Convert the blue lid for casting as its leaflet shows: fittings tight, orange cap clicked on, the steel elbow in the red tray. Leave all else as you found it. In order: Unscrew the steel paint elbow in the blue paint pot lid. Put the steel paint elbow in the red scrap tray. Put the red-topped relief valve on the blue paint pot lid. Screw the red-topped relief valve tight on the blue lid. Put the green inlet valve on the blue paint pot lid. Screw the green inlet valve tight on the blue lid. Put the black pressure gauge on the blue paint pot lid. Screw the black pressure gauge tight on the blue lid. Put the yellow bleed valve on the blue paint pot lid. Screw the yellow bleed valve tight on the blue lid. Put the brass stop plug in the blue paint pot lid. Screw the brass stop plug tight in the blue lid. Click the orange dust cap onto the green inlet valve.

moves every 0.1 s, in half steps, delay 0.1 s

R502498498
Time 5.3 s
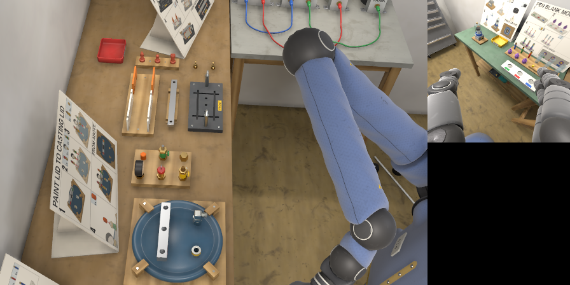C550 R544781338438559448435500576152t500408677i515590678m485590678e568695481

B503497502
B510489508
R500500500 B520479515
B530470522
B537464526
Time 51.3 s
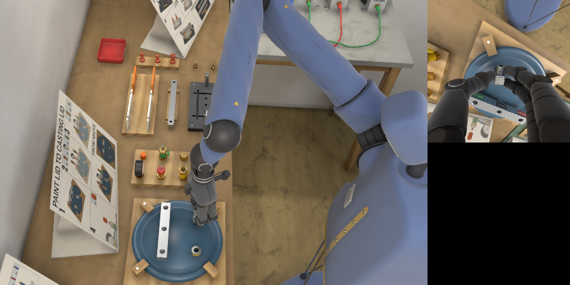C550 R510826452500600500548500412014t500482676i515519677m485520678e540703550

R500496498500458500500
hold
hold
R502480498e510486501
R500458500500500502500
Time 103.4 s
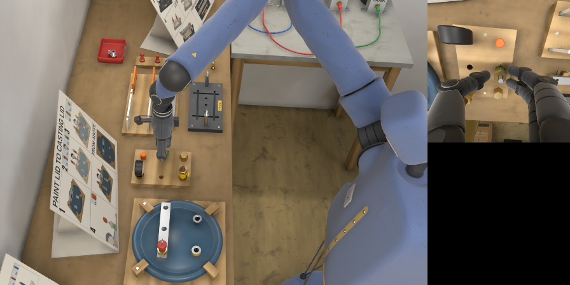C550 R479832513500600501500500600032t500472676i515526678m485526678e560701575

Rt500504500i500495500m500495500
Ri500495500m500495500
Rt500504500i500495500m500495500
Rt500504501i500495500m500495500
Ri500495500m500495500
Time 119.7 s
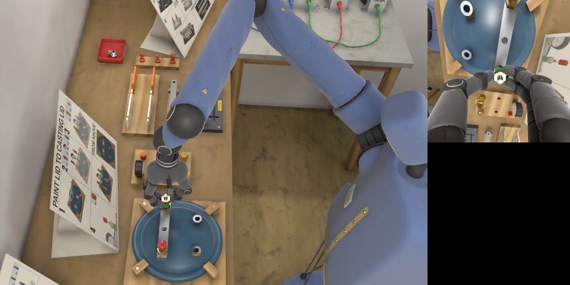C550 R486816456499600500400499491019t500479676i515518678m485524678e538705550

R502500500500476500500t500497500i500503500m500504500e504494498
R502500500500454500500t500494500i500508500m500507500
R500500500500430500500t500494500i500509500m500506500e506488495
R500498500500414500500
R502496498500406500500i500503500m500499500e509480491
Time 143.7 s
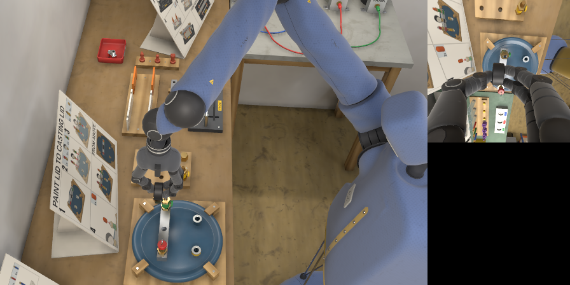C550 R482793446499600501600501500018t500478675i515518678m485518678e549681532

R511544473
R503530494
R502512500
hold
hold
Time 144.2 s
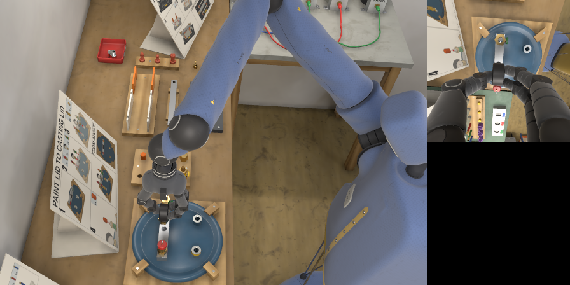C550 R485803438500600500600500500017t500478675i515518678m485518678e543686529

R502498498
hold
hold
hold
R502514498
R502532498
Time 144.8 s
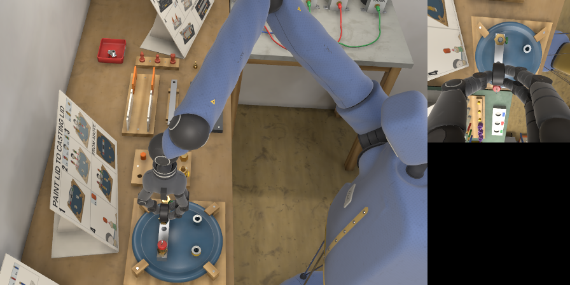C550 R486803438500600500600500500017t500478675i515518678m485518678e543687529

R502542498
R502540498e484520498
R502528498
R502516498
R500506498
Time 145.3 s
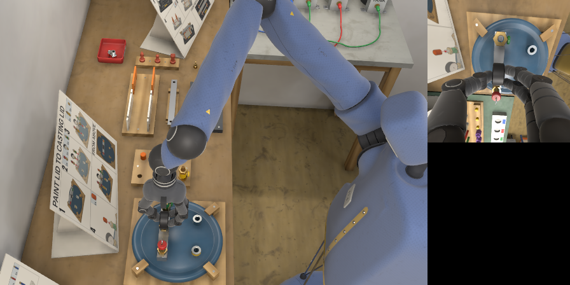C550 R486813438500600500600500500018t500478675i515518678m485518678e540691529

hold
hold
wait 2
R502502498500540502500
R500502498500582500500
R500502498500598500500e479530512
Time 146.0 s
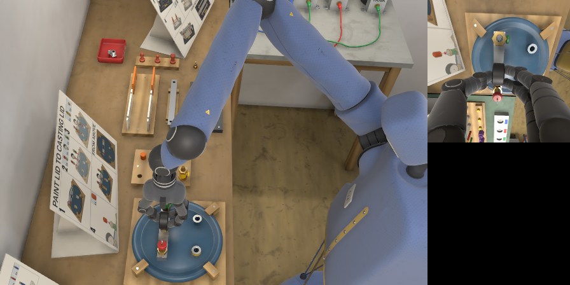C550 R485813438500600500599500488017t500478676i515518677m485518678e538693530

R500500498500598500500
R500500498502600500500
R500500498502600500500e483530508
R500500498500598500500
R500500500500600500500e485530512
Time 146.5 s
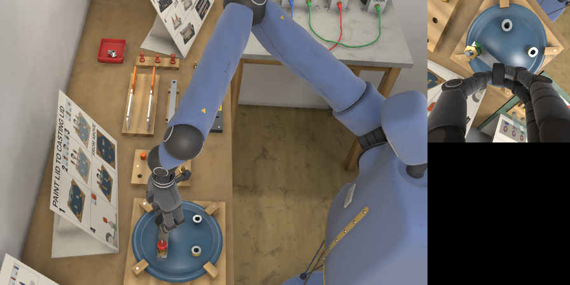C550 R485813438501600500552500414017t500478675i515518678m485518678e534700533

R498500500500600500500
R500500500502600500500
R500500500502600500500e485526508
R500500500502600500500
R500498502500598500500e489524507
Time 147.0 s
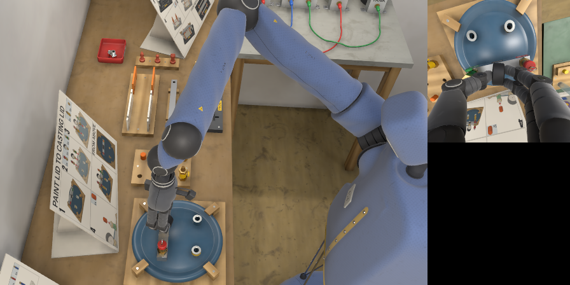C550 R485813438501600500463500407017t500478675i515518678m485518678e530707536

R500496502500594500500
R500496502500588500500e502498500
R502494500500578500500e521458488
R502492500500562500500e530440481
R502492500500536500500e519462488
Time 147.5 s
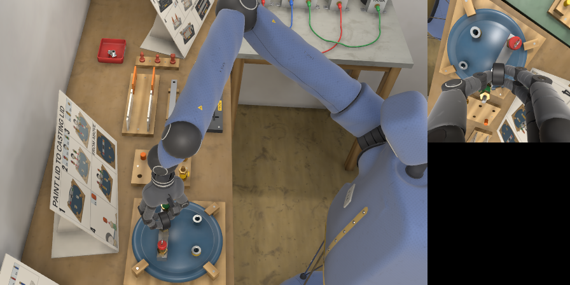C550 R485813438500600499406500465018t500478676i515518678m485518678e531707536

hold
hold
Rt500526489i500479491m500479491
R502496500t500513495i500490496m500490496
R502498500t500499500i500500501m500500501
R502496500502498498500t500498500i500502500m500502500
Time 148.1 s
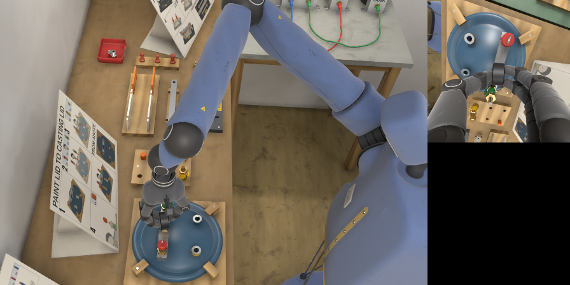C550 R485813438500600499402500480018t500478676i515519678m485519678e533702535

R500490500502494498500t500497500i500502500m500502500
R500478500500482500500t500497499i500503499m500503499
R502466498500466500500t500495500i500507500m500507500
R504470496500440500500t500495501i500506500e519470490
R502480496500416500500t500498501e521468486
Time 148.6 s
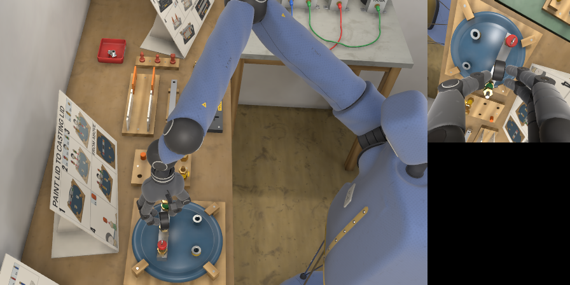C550 R485808438501600500408500461030t500472676i515525678m485525678e535699534

R502490496500404502500e517472486
R502494496500400502500e514474484
R502498498502400500500
R502498498502400500500e516474482
R504498496500400500500
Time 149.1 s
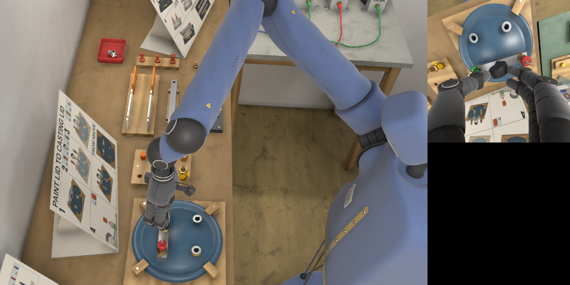C550 R485807438501600500474501403034t500471676i515527678m485528678e540690530

R504496498500400500500e519474486
R504496500500400500500
R504496498500398502500e520472482
R504498498500398502500
R504498498500400500500e520472478
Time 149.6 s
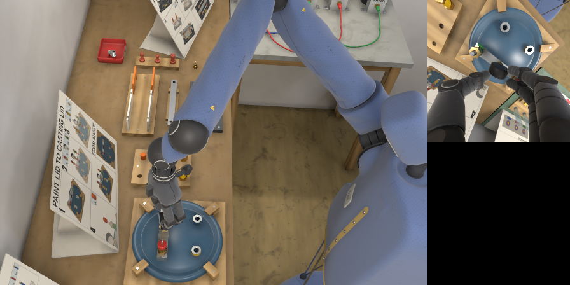C550 R485807438500600500564500423034t500471676i515527678m485528678e546682525

R502498498500400500500
R502500498500402500500e520476478
R502510500500414500500
R500520498500428502500
R500528498500448502500
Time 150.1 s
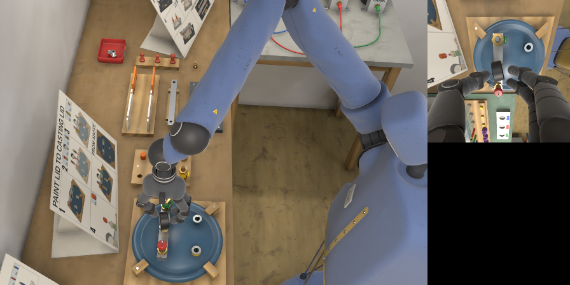C550 R485809438500600500600500499034t500471676i515527678m485528678e551675519

R502526498500466500500e493504491
R504516500500482500500
hold
hold
hold
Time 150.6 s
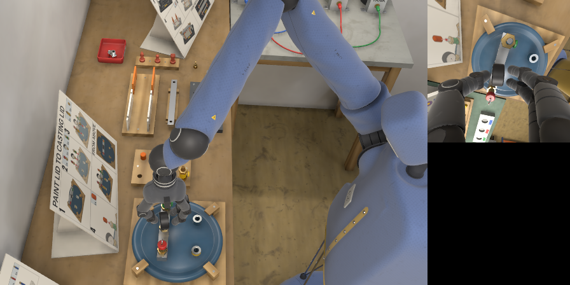C550 R485813438500600500598500521034t500471676i515527678m485528678e551675516

hold
R500498496t500505500i500495500m500494500
R502498496500502500500
Rt500505500i500495500
R502498498500502500500t500505500i500495500m500494500
Rt500499500i500495500m500494500
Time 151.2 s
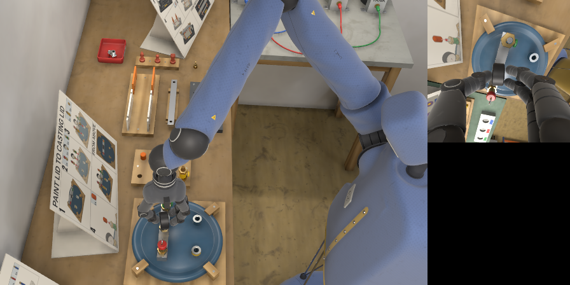C550 R485813438500600500598500520025t500476676i515523678m485522678e550675516

R502498498500502500500t500499500i500495500m500494500
Rt500506498i500496498m500496498
R502498498500508500500t500518494i500489496m500488495
R500498496500544500500t500528488i500482492m500481491
R500498496500580500500t500530486i500479491m500477490e478526523
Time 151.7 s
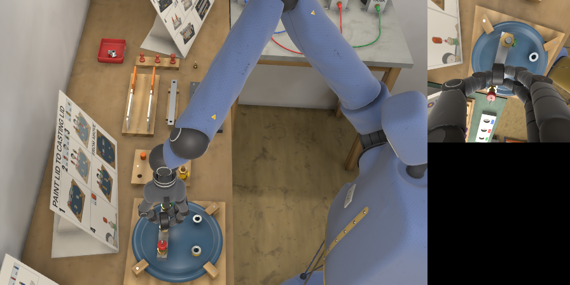C550 R485813438500600500599500517019t500477676i515519678m485519678e550676517

R502498498500596500500
R502498498500600500500i500478491m500476490e477530525
R502498496500600500500
R502498496500600500500e476532521
R502498498500600500500
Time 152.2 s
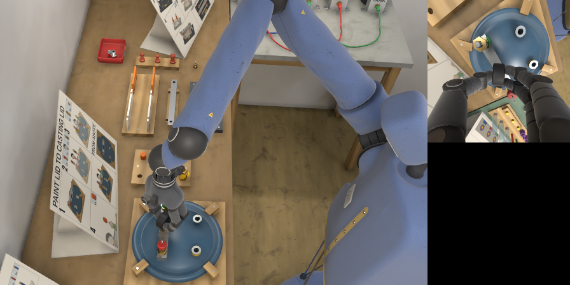C550 R485814438500600500578500437018t500479676i515519678m485519678e545683523

R502498498500600500500e478532519
R500498498500600500500
R500498498500600500500e478532517
R500498498500598500500
R500498498500598500500e479532514
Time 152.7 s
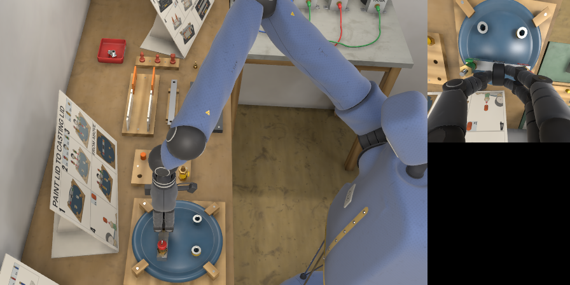C550 R485814438500600500495500400017t500479676i515519678m485519678e539691529

R500498498500600500500
R500498498500600500500e481530512
R500498498500600500500
R502498498500590500500e485526510
R500498500500576500500
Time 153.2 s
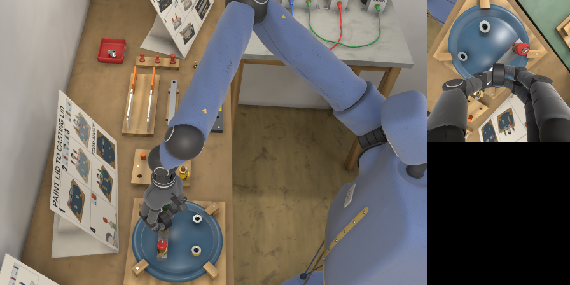C550 R485814438500600500417500444017t500479676i515519678m485519678e534699533

R502498498500550500500
R502498498500522500500
hold
R502498498500500500500
hold
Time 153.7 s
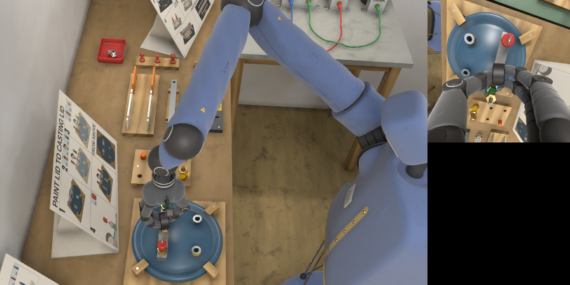C550 R485814438500600500402500480018t500479676i515519678m485519678e533702534

hold
Rt500520491i500485494m500483493
Rt500506498i500495499m500495499
R502494498500498500500t500499500i500501500m500501500
R502490498500494500500t500498500i500502500m500502500
R502476498500482500500t500497500i500503500m500503500e509484495
R502464498500466500500t500496500i500505500m500505500e517470492
R502468498500440500500t500494500i500506500m500506500e519470490
R502482498502416500500t500497500e517472488
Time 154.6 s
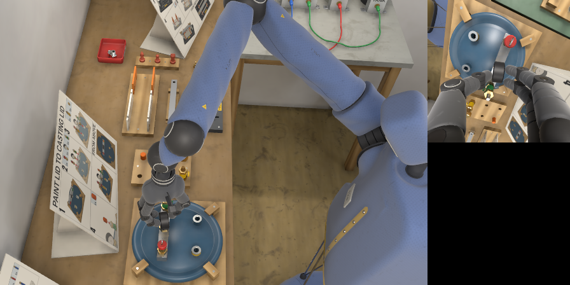C550 R485810438500600500406500467026t500474677i515523678m485523679e535698533

R502492498502406500500e515476486
R502494496500402500500e515474488
R502498496500402500500
R502496498500402502500e517476486
R504498498500398500500
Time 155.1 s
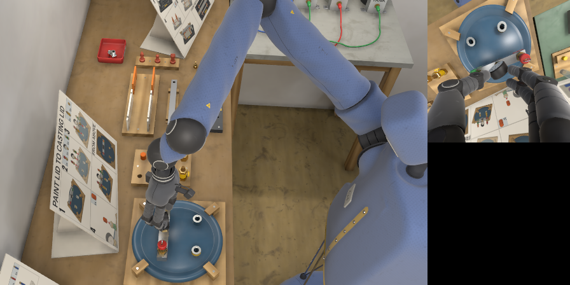C550 R485807438500600500463500407034t500471677i515528678m485527678e540691530

R504496498500398500500e518474484
R502498498500400502500
R502498500500400502500e518472482
R504498500500400500500
R504496498500400500500e520474478
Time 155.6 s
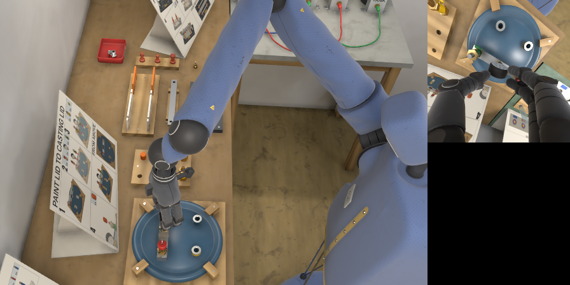C550 R485807438500600500555500416034t500471677i515528678m485527678e546683525

R502498498500398502500
R502498498500402502500e519476476
R502508498500414500500
R502520498500426500500
R500528498500444500500e496500484
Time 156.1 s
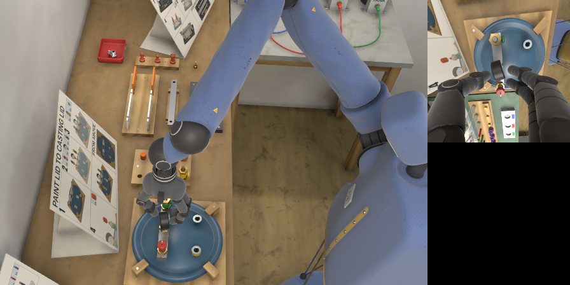C550 R485808438500600500600500491034t500471677i515528678m485527678e551676519

R500528500500462502500
R502516498500482502500
R504504498
R502498498500500500500
R502498498
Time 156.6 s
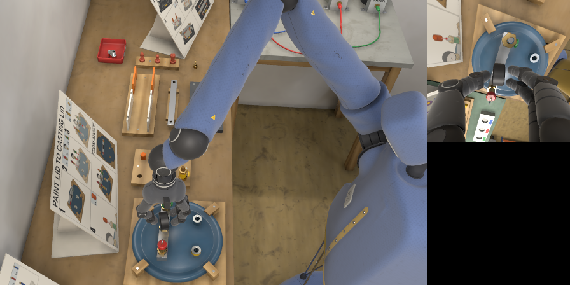C550 R485814438500600500598500522034t500471677i515528678m485527678e550676517

hold
hold
Rt500505500i500495500m500494500
R502498498500502500500
Rt500505500i500495500m500494500
R502498498500502500500t500505500i500494500m500494500
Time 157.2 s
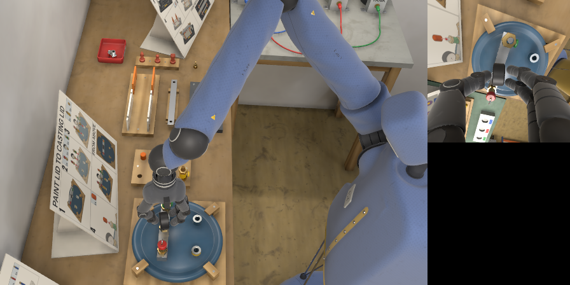C550 R485814438500600500598500521027t500475677i515524678m485523678e550676517

Rt500505500i500495500m500494500
R504498498500502500500t500499500i500494500m500499500
Rt500506498i500496498m500494498
R502498498500508500500t500518493i500488495m500486494
R500498498500542500500t500528487i500481492m500479491
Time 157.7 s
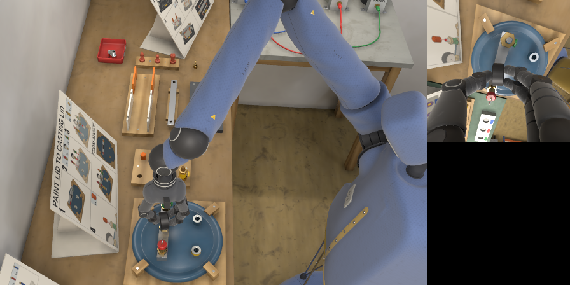C550 R486814438500600500598500520021t500476677i515519679m485520679e550676517

R502498498500580500500t500530485i500479491m500477490e478524519
R502496498500598500500t500530486m500476490
R502496498500600500500t500529486
R502496498500600500500i500479491e478532521
R502496498500600500500
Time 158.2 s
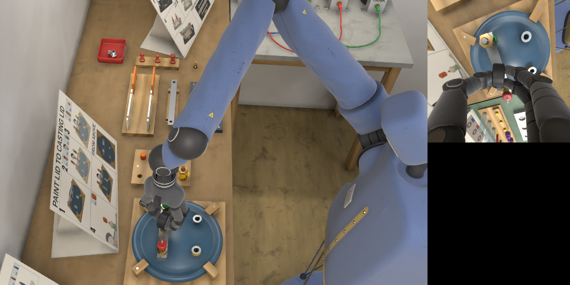C550 R485814438500600500588500453018t500479676i515519678m485519678e545682523

R502496498502598500500e478530517
R502496498500600500500
R502496498500600500500e479530514
R502496498500600500500
R502496498500600500500e479530512
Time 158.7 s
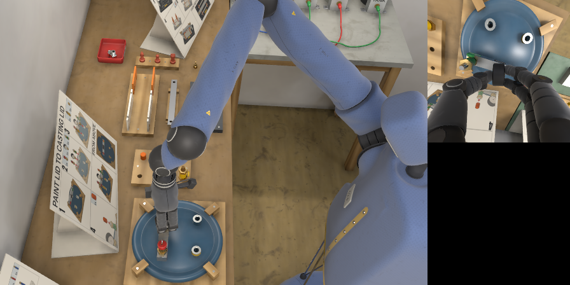C550 R485814438500600500514500401017t500479676i515519678m485519678e540690528

R500496498500598498500
R500496498500598498500e481530510
R502496498500600500500
R502496498500600500500e483528510
R502496498500590500500
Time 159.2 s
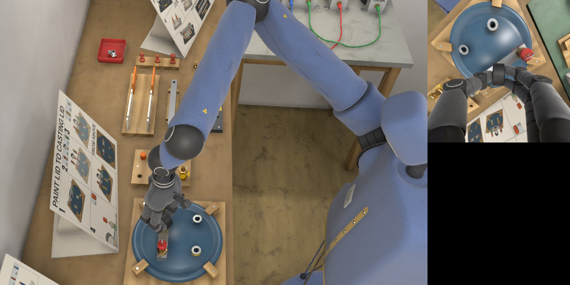C550 R485814438500600500429500430017t500479676i515519678m485519678e535698532

R502496500500576500500
R502496500500552498500
R502496498500524498500e496506498
R502496498
hold
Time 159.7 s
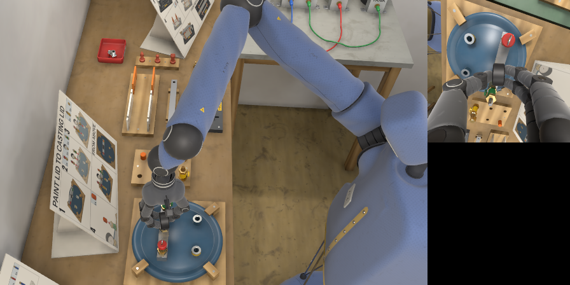C550 R485814438500600500402500481018t500479676i515519678m485519678e533702534

hold
R502496498500498500500t500521491i500485494m500483493
Rt500506498i500495499m500495499
R502492498500498500500t500499500i500501500m500501500
R502488498500494500500t500498500i500502500m500502500
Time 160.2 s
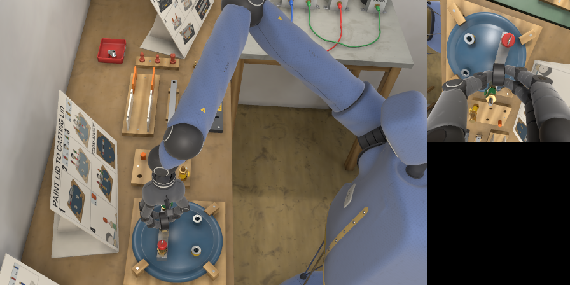C550 R485814438500600500402500480019t500478676i515520678m485520679e533702534

R502476498500482500500t500497499i500503499m500503499
R502464498502466500500t500496499i500504499m500505499
R502470498502440500500t500494500i500506500m500507500e517470488
R502482496500416500500t500497500m500505500e519470488
R502490498500406500500e517474490
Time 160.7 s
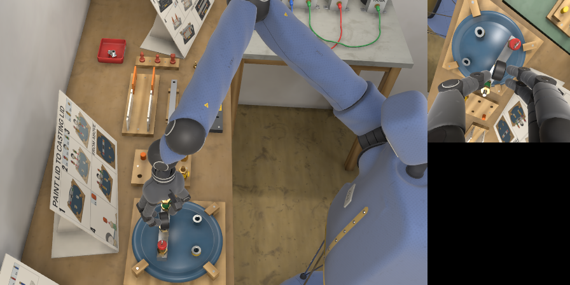C550 R485808438500600500415500447032t500472676i515526678m485526678e536697533

R502494498500404500500i500501500e515476488
R502498498500404500500t500500501
R502498498500400502500e514476484
R504498496500398502500
R504496498500400500500e518472482
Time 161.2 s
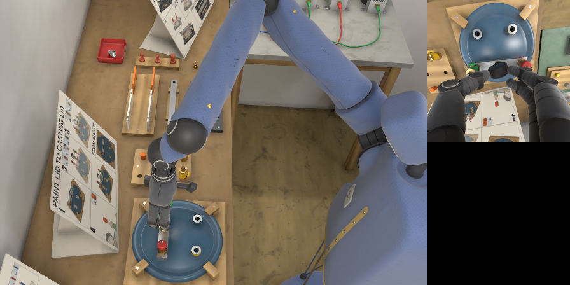C550 R485807438500600500491500400034t500471677i515527678m485528678e541689529

R504496498502400500500
R502498498500400502500
R502498498500398500500e518476482
R502498500500398500500
R502496498500400502500e522472477
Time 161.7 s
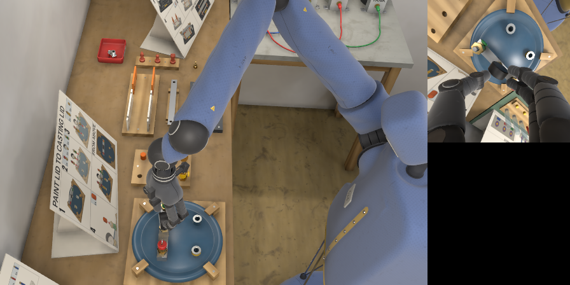C550 R485807438500600500576500435034t500471677i515527678m485528678e546682524

R502500500500402502500
R502508498500412500500
R502520498500426500500e504492479
R502526498500446500500
R502526498500462502500
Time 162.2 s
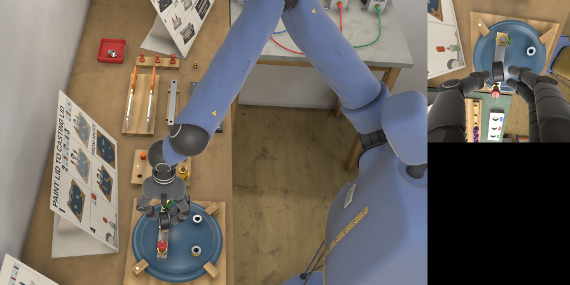C550 R485811438500600500600500509034t500471677i515527678m485528678e551676518

R502518500500482502500
R502504500500494500500
R502498498
hold
hold
hold
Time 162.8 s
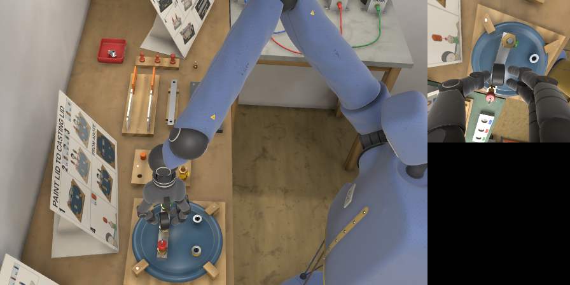C550 R485814438500600500598500522034t500471677i515527678m485528678e550676517

R502496498500502500500t500506500i500495500m500495500
hold
R502498496500502502500t500506500i500495500m500495500
Rt500506500i500495500m500495500
R502498498500502500500t500500499i500495500m500495500
Ri500495500m500495500
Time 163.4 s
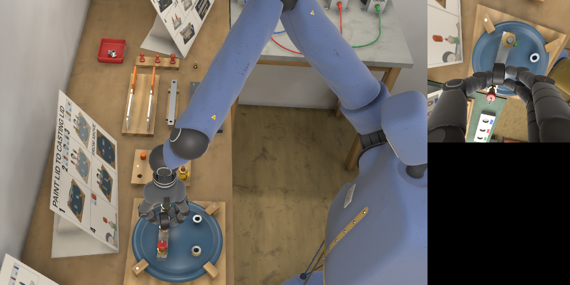C550 R485814438499600500598501521022t500477677i515522678m485522678e550676517

R502498498500502500500t500508498i500496499m500497499
R502498498500510500500t500520493i500489496m500489496
R502498498500544500500t500530487i500482492m500481492
R502498498500578500500t500531485i500479491m500478491e480522518
R502498498500596500500t500531485i500478490m500478490
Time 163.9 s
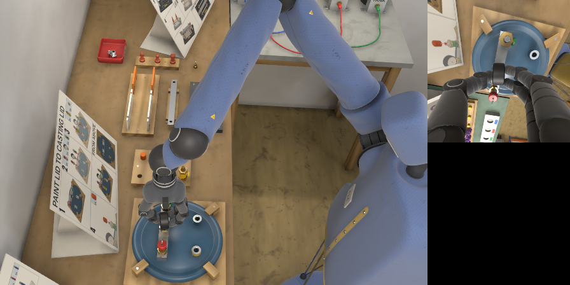C550 R485814438500600500600500506018t500479677i515519678m485520678e549678519

R504498498500602500500m500477490e476532521
R504498498500602500500
R502498496500600500500e476532519
R502498496500600498500
R502498496500600498500e476532517
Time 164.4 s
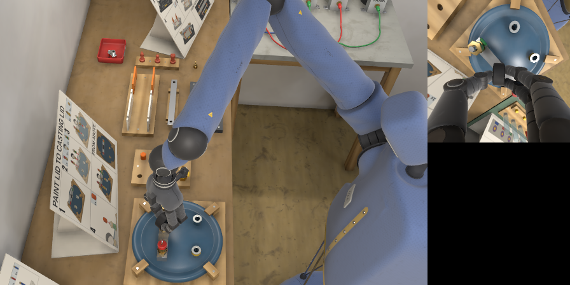C550 R485814438499600500565500424017t500479676i515519678m485520678e543685525

R502498496500600500500
R502498496500598500500
R502498496500598500500e480532516
R502498496500600500500
R502498496500600500500e481532514
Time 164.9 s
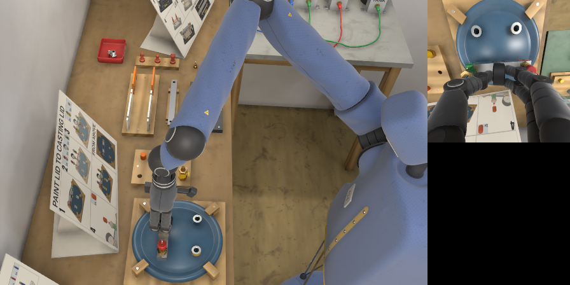C550 R485814438500600500477500403017t500480676i515519678m485520678e538693529

R500498498498600498500
R500498498498600500500e481532514
R500498496500592500500
R500498496500578500500e487522508
R500498498500552500500
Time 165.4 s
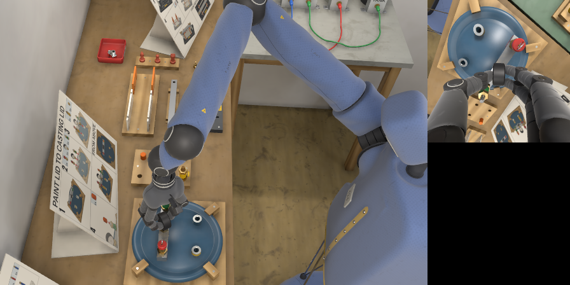C550 R485814438500600500409500459017t500479676i515519678m485520678e534701533

R500498498500522500500
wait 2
Rt500521491i500485494m500484494
R500496496t500506498i500495499m500495499
R500494496500496500500t500499500i500501500m500501500
R500490498500494500500t500498500i500502500m500502500
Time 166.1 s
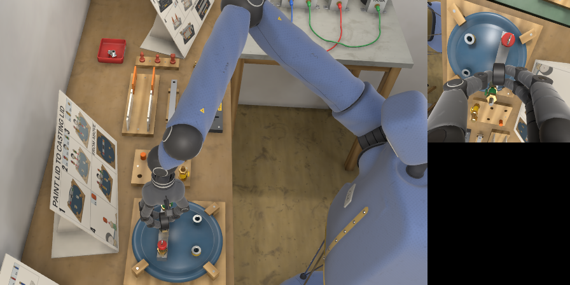C550 R485814438501600500402501481018t500479677i515519678m485520678e533702533

R502476498500482502500t500498500i500503500m500503500
R502462498500464502500t500497500i500504500m500504500
R502468498500438500500t500495499i500506500m500506500e519470492
R502482496500416500500e519470488
R502492496500406500500e517472488
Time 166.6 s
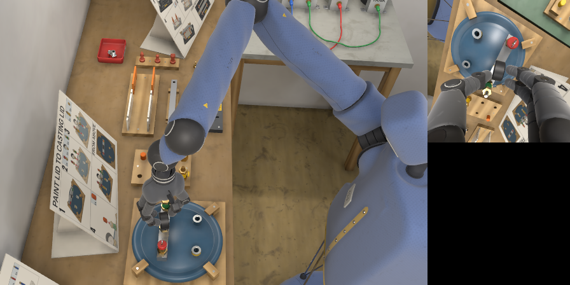C550 R485808438500600500411500455028t500474677i515524678m485525678e536697533

R502494498500404500500e515474488
R502496498500402500500
R504498498500402500500e515476486
R504498498500400502500
R504498498500400502500
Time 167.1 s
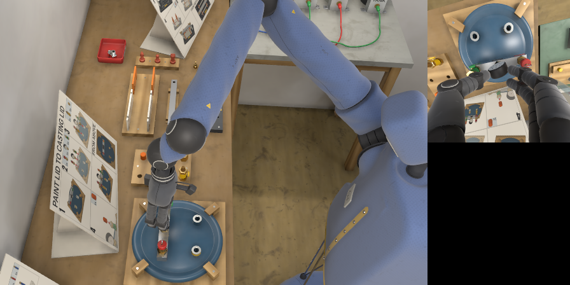C550 R485807438501600500481500402034t500471676i515527678m485528678e541689529

R502498498502400500500e518474480
R502498498502398500500
R504496498500400502500e522472481
R504498498500400500500
R502496500500398500500e520474480
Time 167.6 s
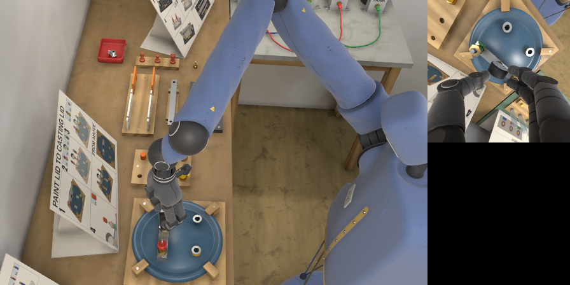C550 R485807438500600500569500427034t500471676i515528678m485528678e546681524

R500498498500402500500
R502508498500414502500e512482481
R502520498500428502500e504492483
R502526500500444500500e497500488
R502528500500462500500e491508493
